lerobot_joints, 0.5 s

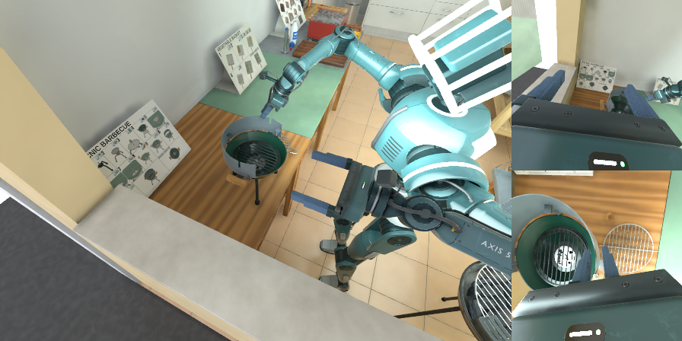R joints 107 38 -102 101 -102 72 63, 558 -151 300, 47 2 -88, 4 -100 0, 20. L joints 57 126 -37 141 67 -8 -125, 394 320 530, 95 -30 -7, -30 -95 1, 110. Torso joints 500. Base. Camera 445 649 941, 11 -61 -78, -98 -18 0
{"right_j1.pos": 107.2, "right_j2.pos": 38.4, "right_j3.pos": -101.9, "right_j4.pos": 100.7, "right_j5.pos": -102.0, "right_j6.pos": 72.3, "right_j7.pos": 63.0, "right_grip.pos": 18, "left_j1.pos": 57.2, "left_j2.pos": 125.6, "left_j3.pos": -37.1, "left_j4.pos": 140.7, "left_j5.pos": 66.6, "left_j6.pos": -8.2, "left_j7.pos": -125.0, "left_grip.pos": 100, "t1.pos": 500.4, "forward.pos": 0.0, "left.pos": 0.0, "turn_left.pos": 0.0}

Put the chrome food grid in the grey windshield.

{"right_j1.pos": 109.7, "right_j2.pos": 52.2, "right_j3.pos": -102.8, "right_j4.pos": 105.9, "right_j5.pos": -97.5, "right_j6.pos": 75.4, "right_j7.pos": 58.2, "right_grip.pos": 21, "left_j1.pos": 57.1, "left_j2.pos": 125.6, "left_j3.pos": -37.1, "left_j4.pos": 140.6, "left_j5.pos": 66.6, "left_j6.pos": -8.1, "left_j7.pos": -125.0, "left_grip.pos": 100, "t1.pos": 500.3, "forward.pos": 0.2, "left.pos": -0.2, "turn_left.pos": 0.0}
